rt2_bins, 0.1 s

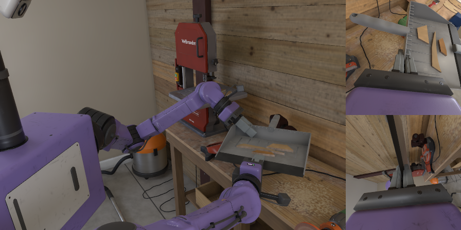R 506 380 271, 17 99 -1, -1 -1 -100, 8. L 478 565 275, 77 -19 -60, -18 -98 9, 7. Camera 518 -371 714, -31 88 -37, 95 30 -7

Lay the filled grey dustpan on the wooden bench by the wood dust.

0 128 128 128 128 128 128 130 128 128 128 128 128 128 255
